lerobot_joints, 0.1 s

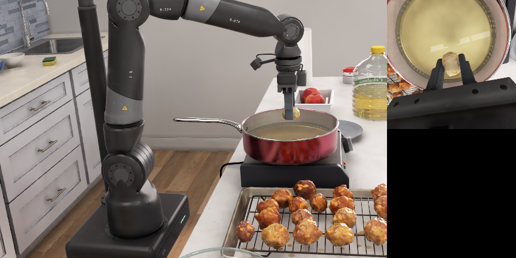R joints -4 2 18 108 0 69 22, 461 164 180, 0 1 -100, 0 100 1, 31. Camera 641 -1303 670, -28 90 -33, 96 26 -9
{"j1.pos": -3.8, "j2.pos": 1.9, "j3.pos": 18.2, "j4.pos": 108.5, "j5.pos": -0.3, "j6.pos": 69.4, "j7.pos": 22.1, "grip.pos": 28}

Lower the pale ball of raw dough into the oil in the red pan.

{"j1.pos": -3.5, "j2.pos": 1.8, "j3.pos": 17.9, "j4.pos": 110.2, "j5.pos": -0.4, "j6.pos": 67.8, "j7.pos": 21.6, "grip.pos": 27}
